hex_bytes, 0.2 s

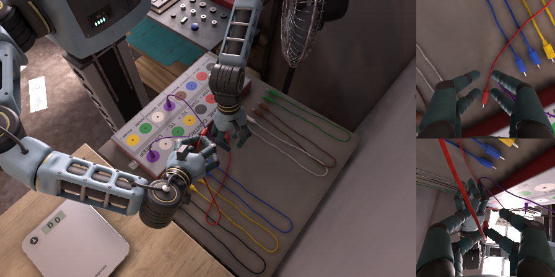R -42 612 325, 30 50 81, -95 16 26, 44, tips 19 -30 131, 19 30 131, -19 9 126, -19 -8 126. L 39 714 391, 7 98 -19, -95 0 -32, 18, tips 19 17 131, 19 -17 131, -19 -17 131, -19 17 131. Base. Camera 751, -3 87 49, 100 4 0

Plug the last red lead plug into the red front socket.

8008008008008008009B7800800800800800800800800800800800800800800800800800800D70800800800800800800800800800800800800800800800
